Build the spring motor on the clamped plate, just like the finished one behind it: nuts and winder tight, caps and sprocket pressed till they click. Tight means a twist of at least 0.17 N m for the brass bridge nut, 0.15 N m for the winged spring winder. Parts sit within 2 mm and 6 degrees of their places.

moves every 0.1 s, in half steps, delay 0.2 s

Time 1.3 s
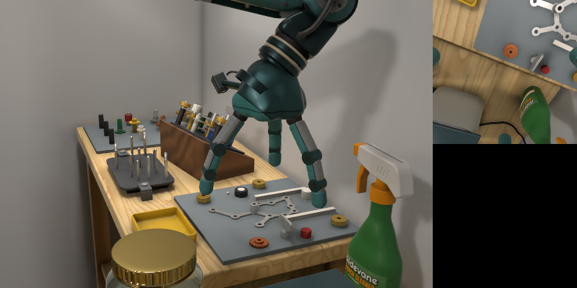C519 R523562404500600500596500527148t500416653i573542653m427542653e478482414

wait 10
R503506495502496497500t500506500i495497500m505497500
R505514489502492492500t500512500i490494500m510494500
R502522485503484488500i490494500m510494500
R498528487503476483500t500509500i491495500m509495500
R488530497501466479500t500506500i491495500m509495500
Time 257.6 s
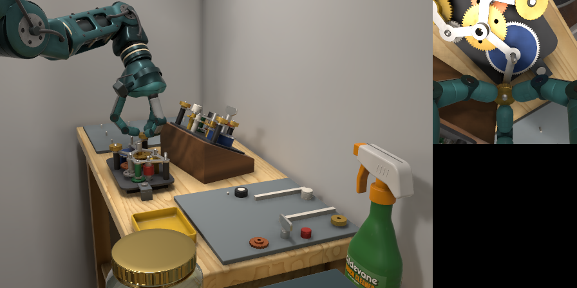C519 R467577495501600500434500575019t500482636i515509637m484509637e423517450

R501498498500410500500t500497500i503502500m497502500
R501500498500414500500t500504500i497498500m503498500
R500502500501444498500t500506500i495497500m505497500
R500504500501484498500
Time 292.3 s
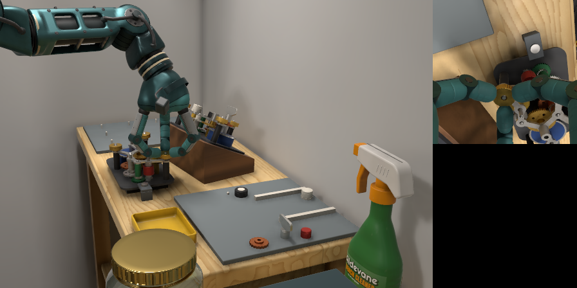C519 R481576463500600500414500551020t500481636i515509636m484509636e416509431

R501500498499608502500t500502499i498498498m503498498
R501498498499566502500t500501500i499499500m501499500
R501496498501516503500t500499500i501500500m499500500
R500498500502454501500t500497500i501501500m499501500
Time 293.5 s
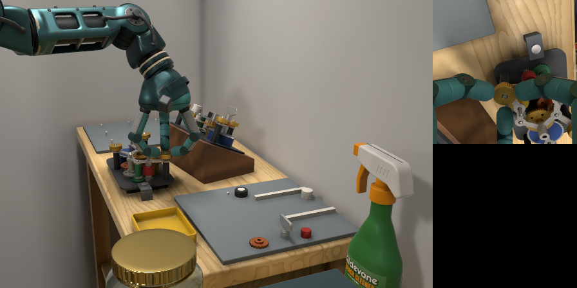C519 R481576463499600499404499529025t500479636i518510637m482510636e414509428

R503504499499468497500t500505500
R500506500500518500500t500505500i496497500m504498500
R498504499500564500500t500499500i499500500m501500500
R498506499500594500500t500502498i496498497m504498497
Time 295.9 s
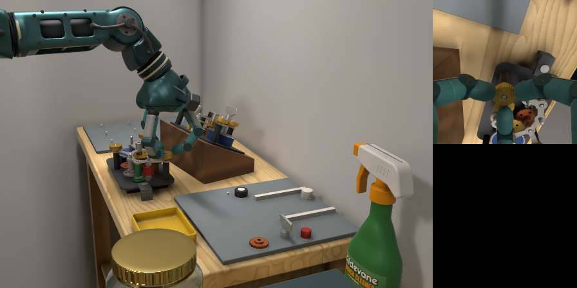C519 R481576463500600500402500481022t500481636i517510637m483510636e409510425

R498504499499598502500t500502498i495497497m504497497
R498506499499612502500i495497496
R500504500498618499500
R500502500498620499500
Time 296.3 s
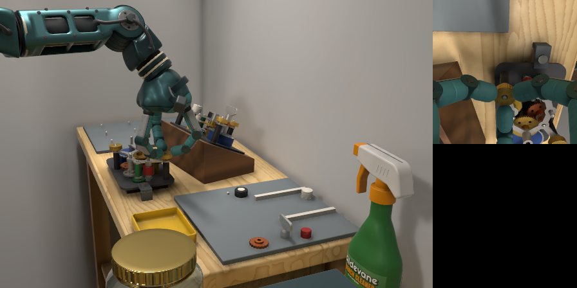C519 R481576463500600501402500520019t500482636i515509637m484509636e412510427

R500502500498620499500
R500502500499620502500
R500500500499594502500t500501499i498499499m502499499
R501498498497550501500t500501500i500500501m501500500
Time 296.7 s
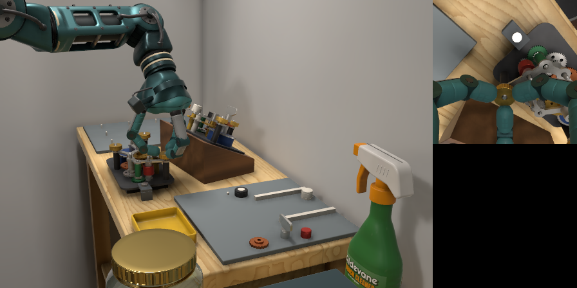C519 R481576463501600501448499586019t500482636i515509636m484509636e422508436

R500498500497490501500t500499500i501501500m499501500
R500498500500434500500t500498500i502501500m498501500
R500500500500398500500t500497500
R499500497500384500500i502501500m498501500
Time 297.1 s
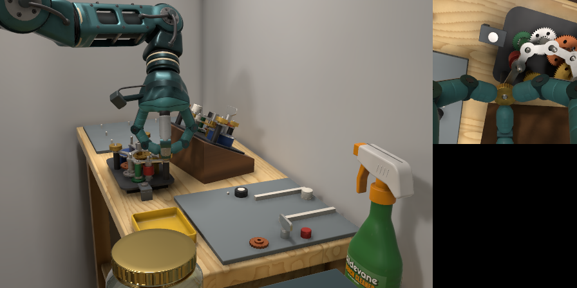C519 R482576463500600500483500599020t500482636i516509637m485509636e428506440

R499498497500382500500
R498498499501382498500
R500500500501386498500
R501500498501394498500
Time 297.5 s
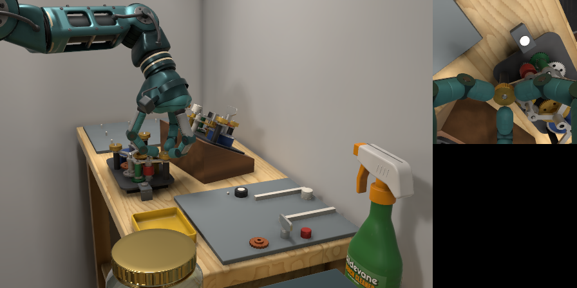C519 R481576463499600500419499559025t500479636i518510636m482510636e417509432

R501500498501410498500t500504500i497498500m503498500
R501502498501446498500t500505500i496497500m504498500
R501506498500488500500t500505500
R500506500500538500500t500499500i496497500m504498500
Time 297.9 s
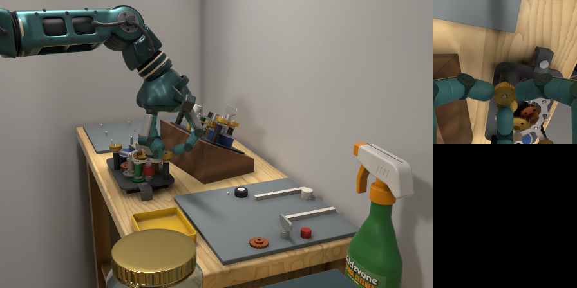C519 R481576463499600500401499488024t500479636i518510636m482510636e409510425

R498504499500576500500t500500499i498499499m502499499
R500504500500602500500t500503498i495497497m505497497
R502504501497614501500i496498497m504498497
R502504501497620501500
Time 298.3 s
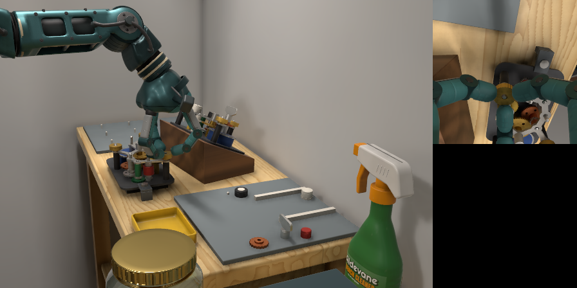C519 R481576463500600501400500505019t500481636i515509637m485509637e411510426

R503504499498620499500
R503504499498620499500
R501502498497618501500t500503499
R501502498497586501500
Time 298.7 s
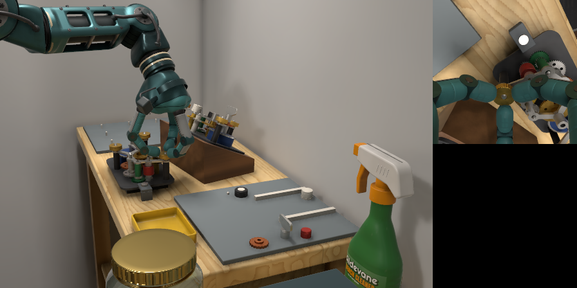C519 R481576464500600501435499576019t500481636i515509636m485509636e420508434

R501502498497542501500
hold
Rt500504498i495496497m505497497
hold
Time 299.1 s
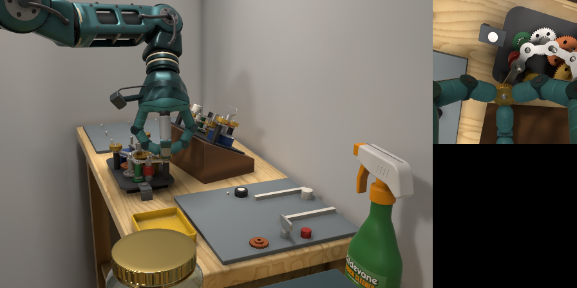C519 R482576464500600500488500599019t500482636i515509636m485509636e428506440

Rt500502499i498498499m502498499
R501498498500500500500t500499500i501500500m499500500
R501498498500468500500
R501498498500424500500t500498500i502501500m498501500
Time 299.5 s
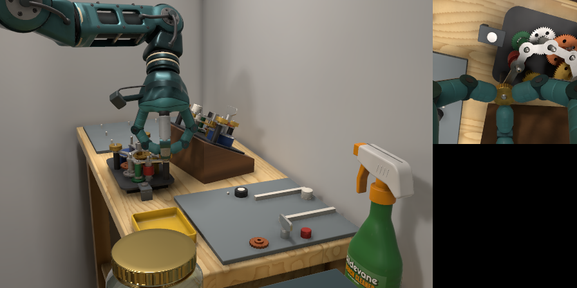C519 R481576464500600500488500599019t500482636i515509636m485509636e429506441

R498500499500392500500t500498500i502501500m498501500
R499500497500384500500m498501500
R499500497500382500500i502501500m498501500
R498498499501384498500
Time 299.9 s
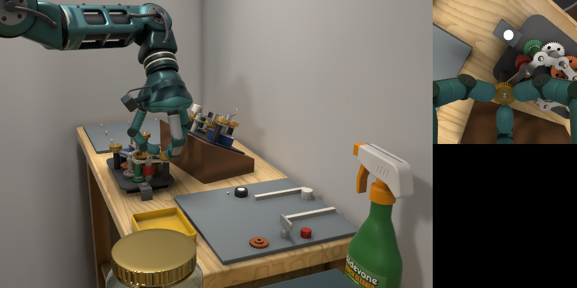C519 R482576464499600500446499584022t500480636i517510636m484509636e422508436

R500500500501388498500
R500500500501396498500
R501500498501416498500t500504501i496498500m504498500
R501502498501452498500t500505501
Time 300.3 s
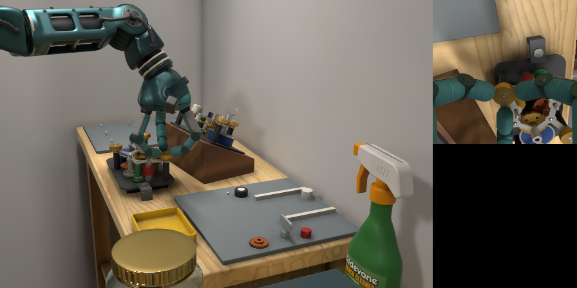C519 R481576463499600500402499518025t500479636i518511636m482510636e412510427

R501506498501498498500i496498500
R500506500500548500500t500499500i496497500m504498500
R498504499499584502500t500501499i497498499m502499499
R498504499499604502500t500502498i495497497m505497497
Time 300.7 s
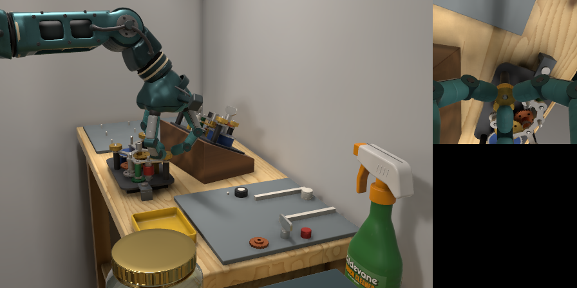C519 R482576463500600500402500482019t500483637i516509637m484509636e409510425

R500504500498614499500m504498497
R500504500498620499500t500503498
R500504500498620499500
R500504500499620502500
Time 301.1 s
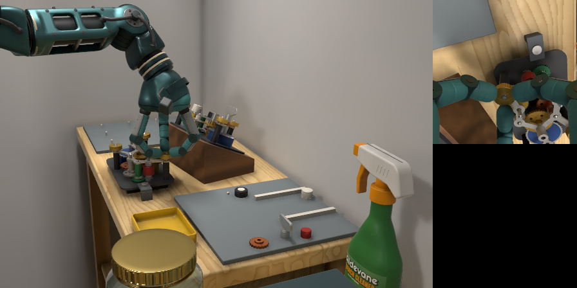C519 R481576463500600501411499546019t500482636i515509637m485509636e415509430

R500502500499614502500i497498498m503498498
R501500498497578501500t500501499i499499499m501499499
R501498498497530501500t500499500i501500500m499500500
R500498500497468501500m499501500
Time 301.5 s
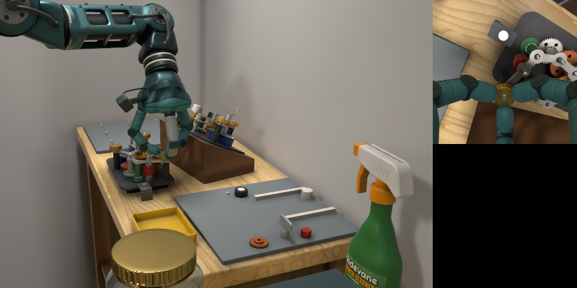C519 R481576463500600501474499596019t500482636i515509636m485509636e426507439

R500498500500416500500t500497500i502501500m498501500
R498498499500390500500i502501500m497501500
R499500497500384500500i502501500
R499500497501384498500i502501500
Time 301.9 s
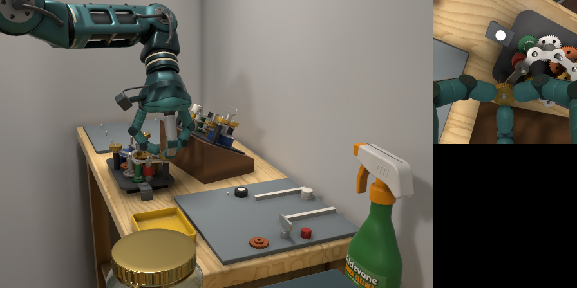C519 R482576464500600500461499592021t500481636i516509636m484509636e425507438

R498500499501384498500
R500500500501390498500t500500501
R500500500501396498500
R501500498501422498500t500505500i496498500m504498500
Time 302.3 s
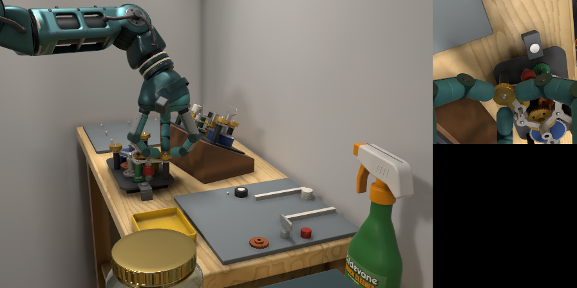C519 R481576463499600500406499533025t500479636i518510636m482510636e414509429

R503502499499460497500t500505500
R501506498500508500500t500505500i496498500
R498504499500556500500t500499500i496498500m504498500
R498504499500590500500t500500499i498499499m502499499
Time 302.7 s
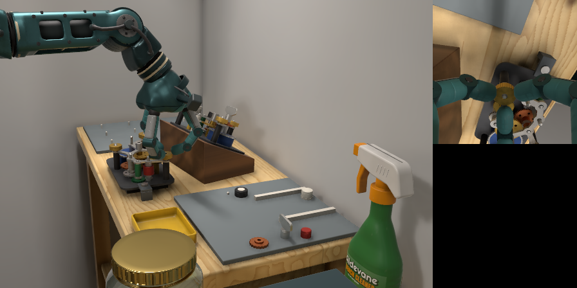C519 R482576463500600500402500480020t500482636i516509636m484509636e409510425

R498504499500608500500t500502498i495497497m504498497
R500504500499616502500i496498497
R500504500497620501500
R500504500497620501500t500503498i496497497m504497497
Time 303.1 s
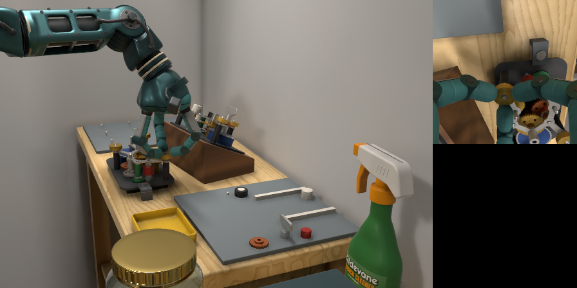C519 R481576463500600501405500531019t500482636i515509636m485509636e413509428

R500502500498620499500t500504498i495497497m505497497
R501502498498610499500t500503499i496498498m504498498
R501500498497570501500t500501500i499499500m501499500
R501498498499518502500t500499500i501500500m499500500
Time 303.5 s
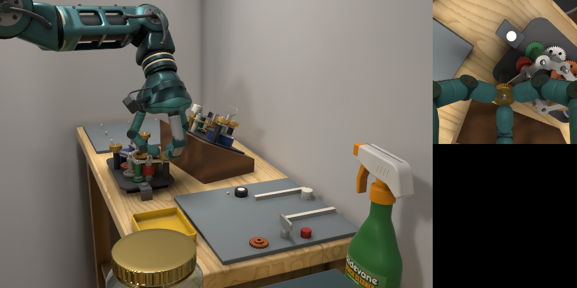C519 R482577463500600501459499591019t500482635i515509636m485509636e424507437

R500498500500456500500t500498500i501501500m499501500
R500498500500410500500t500497500i502501500m498501500
R498498499498386499500t500498500i502501500m497501500
R499498497498382499500
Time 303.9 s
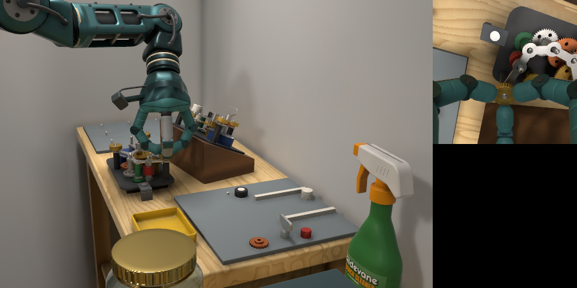C519 R482576464500600501475499597020t500481636i516509636m485509636e427507439

R498500499500382500500
R498500499500384500500
R501500498501392498500
R501500498501400498500t500501500i499500500m501500500
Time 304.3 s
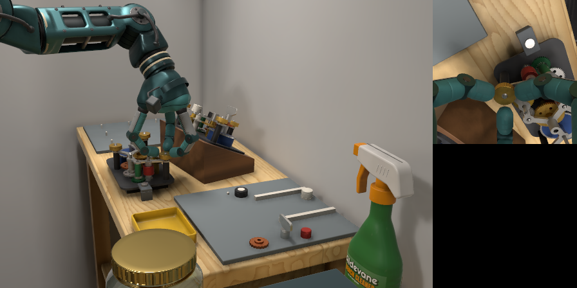C519 R481576463499600500412499548025t500479636i518510636m482510636e416509431

R501502498501430498500t500505500i496498500m504498500
R501504498t500505501
R500506500500520500500i496498500m504498500
R500504500500564500500t500499500i499500500m501500500
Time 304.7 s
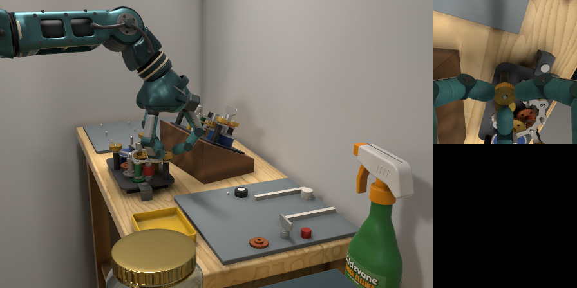C519 R481576463500600500402500482023t500480636i517510636m483510636e409510425

R498504499499594502500t500501499i496498498m503498498
R498506499500610500500t500502498i495497497m504498497
R500504500500616500500
R500504500500620500500
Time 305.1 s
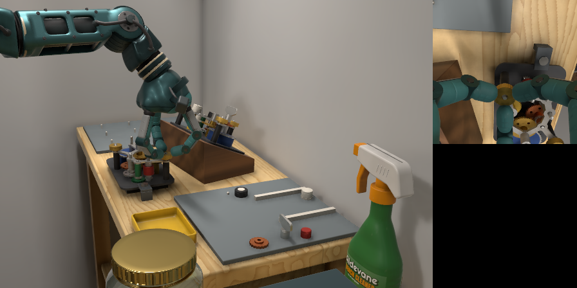C519 R481576463500600500401500516019t500482636i515509637m485509636e412510427

R500504500499620502500
R500502500497620501500
R500502500497602501500t500502500i497498499m502499499
R500500500497560501500t500501500i499500500m501500500
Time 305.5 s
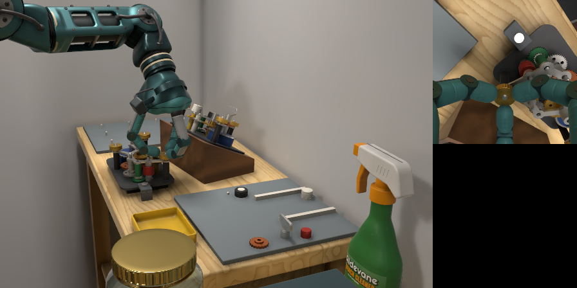C519 R481577463500600501445499583019t500482636i515509636m485509636e422508436

R500498500499504502500t500499500i501500500m499500500
R500498500500444500500t500498500i502501500m498501500
R500498500500404500500t500497500
R499500497498386499500i502501500m498501500
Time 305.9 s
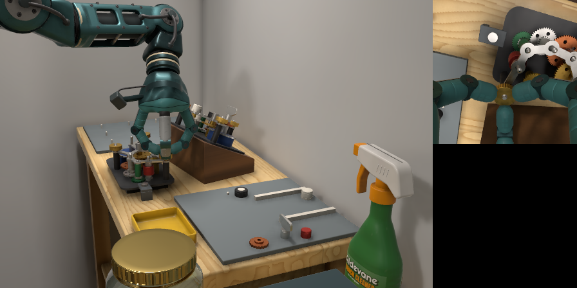C519 R481576463500600500484500599019t500482636i515509636m485509636e428506440

R499500497498382499500i502501500
R498500499500382500500m499501500
R500500500501386498500
R501500498501394498500
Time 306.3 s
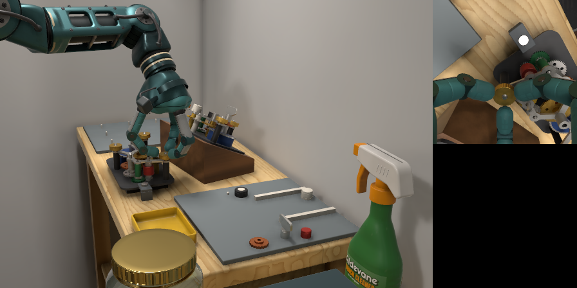C519 R481576463499600500421500562024t500479636i517510636m483510636e418509432

R501500498501404498500
R501498498501438498500
R501500498501474498500
R500500500500494500500
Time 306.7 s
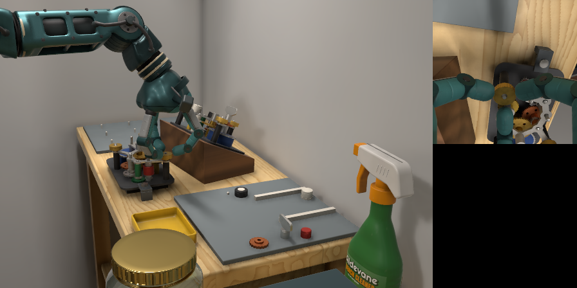C519 R481576463500600500400500491025t500479636i518511636m482510636e410510425

hold
hold
R500502500t500502500i498499500m502499500
R500506500500508500500t500505500i496498500m504498500
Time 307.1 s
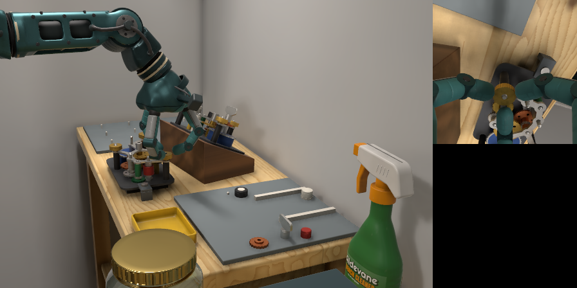C519 R481576463500600500402500479025t500479636i518511636m482510636e409510425

R500506500500538500500
R500502500500574500500t500501500i496497500m504498500
R500502500500598500500i499499499m501500500
R500502500500612500500t500502498i496497497m504498497
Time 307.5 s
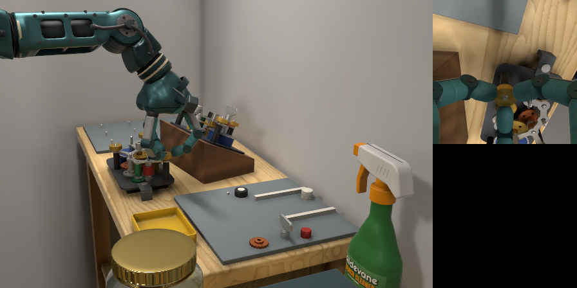C519 R482577463500600500400500496020t500482637i516509637m484509636e409510425

R500502500499618502500t500503498
R500502500499618502500
R500502500499618502500
R500500500497618501500
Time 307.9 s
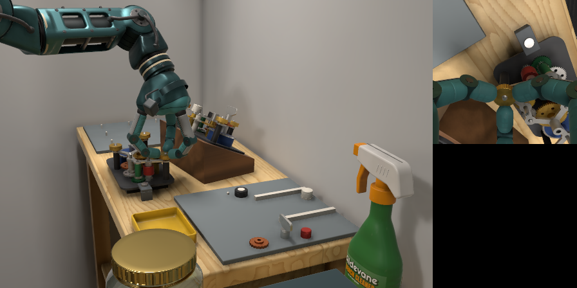C519 R481577463500600501427499568019t500482636i515509636m485509636e417509432

R500498500497588501500t500501500i498499499m502499499
R500496500499542502500t500499500i500500501m500500501
R500496500502482501500i501501500m499501500
R500498500500428500500t500498500i502501500m498501500
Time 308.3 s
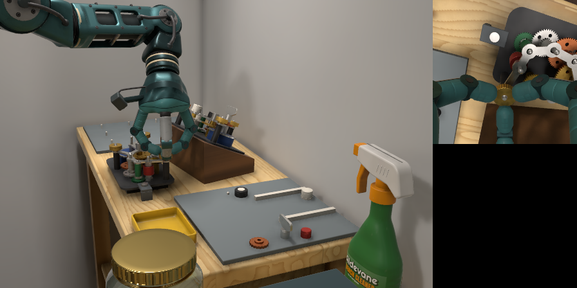C519 R482577463500600500487500599019t500482636i515509636m485509636e428506440

R498500499500394500500
R499500497500382500500t500498500i502501500m498501500
R499500497500382500500
R500500500501382498500
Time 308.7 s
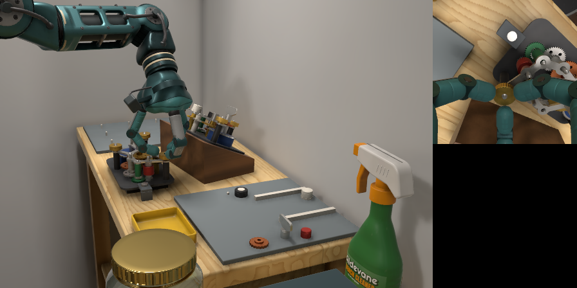C519 R481576463499600500440500580023t500480636i517510636m483510636e423508437

R500500500501388498500
R500500500501396498500
R500500500501412498500t500504501i496498500m503498500
R501502498501448498500t500505501m504498500
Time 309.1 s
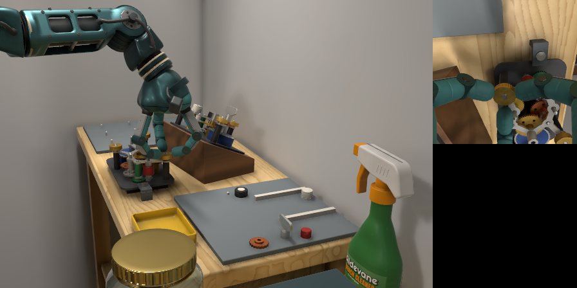C519 R481576463500600500401500511025t500479636i518510637m482510636e412510427

R501504498500494500500t500505500i496497500
R500504500500544500500t500499500i498499500m504498500
R498504499500580500500t500501499i497498498m502499499
R498504499500602500500t500503498i495497497m504498497
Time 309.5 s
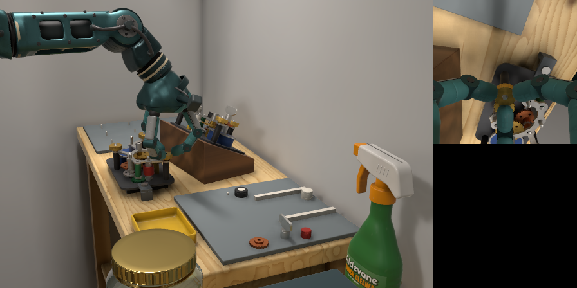C519 R482576463500600500401500485019t500482637i516509637m485509637e409510425

R501504498499614502500
R501504498499620502500
R500504500498622499500
R500504500498622499500
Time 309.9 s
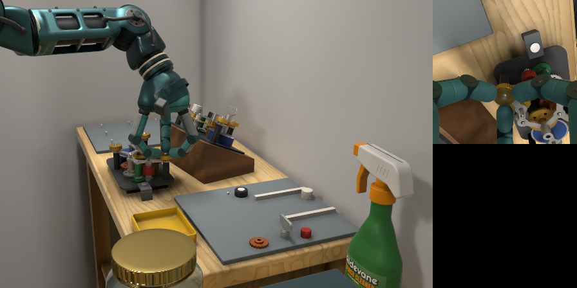C519 R481577463500600501415499553019t500482636i515509637m485509636e415509430

R501504498497616501500t500503499i496498498
R501500498497582501500t500501499i498499499m501499499
R501498498497536501500t500499500i501500500m499500500
R500498500499474502500
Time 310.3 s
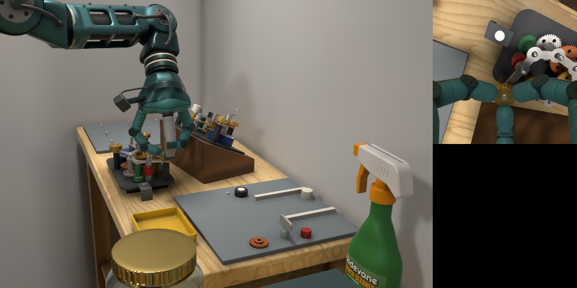C519 R482577463500600501480499598019t500482636i515509636m485509636e426507439

R500498500500420500500t500498500i502501500m498501500
R498500496500390500500t500497500i502501500m498501500
R498500496500384500500t500498500i502501500m498501500
R498500499500384500500i502501500m498501500
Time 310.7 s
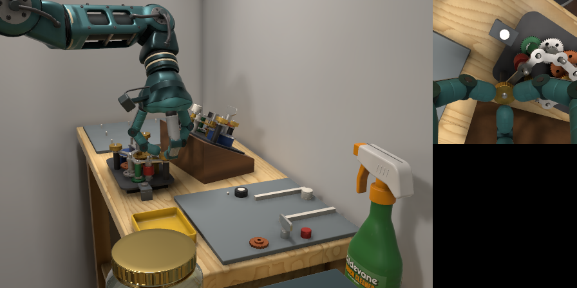C519 R482576464500600500453500588022t500480636i516509637m484509636e425507438

R500500500501382498500
R501500498501388498500
R501500498501396498500
R501500498501420498500t500505500i496497500m504498500
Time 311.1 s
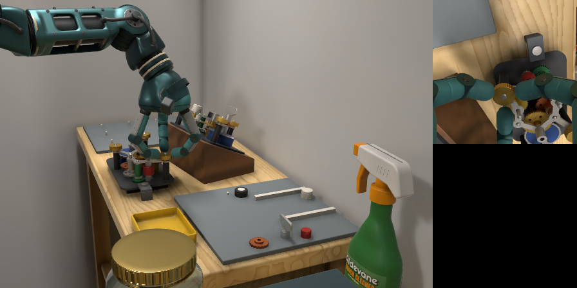C519 R481577463499600500403499525026t500479636i518511637m482510636e414509429

R503502499501458498500
R500504500500504500500t500505500m504498500
R500504500500552500500t500499500i495497500m504498500
R498504499500586500500t500500499i497499498m502499499
